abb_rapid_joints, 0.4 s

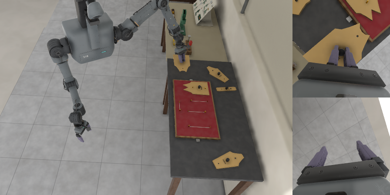R joints 0 -5 2 103 28 -97 107, 445 -241 733, 12 15 -98, 68 -74 -3, 94. L joints 7 126 -89 104 19 15 -72, 179 719 902, 44 10 -89, 21 -98 0, 21. Torso joints 386. Base. Camera 1439 -312 2315, -55 31 -77, 43 90 5
T_ROB_R: MoveAbsJ [0.3,-5.3,2.3,103.2,28.3,-97.4,107.2], vmax, fine, tool0;
T_ROB_R: g_MoveTo 94.0;
T_ROB_L: MoveAbsJ [7.1,126.0,-89.2,104.3,18.9,15.0,-71.7], vmax, fine, tool0;
T_ROB_L: g_MoveTo 20.8;
Set_torso [386.5];
Set_base [0.0,0.0,0.0];

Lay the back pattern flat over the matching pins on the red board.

T_ROB_L: MoveAbsJ [7.1,126.0,-89.1,104.4,18.9,14.9,-71.7], vmax, fine, tool0;
T_ROB_L: g_MoveTo 0.2;
Set_base [36.5,-15.7,-6.9];
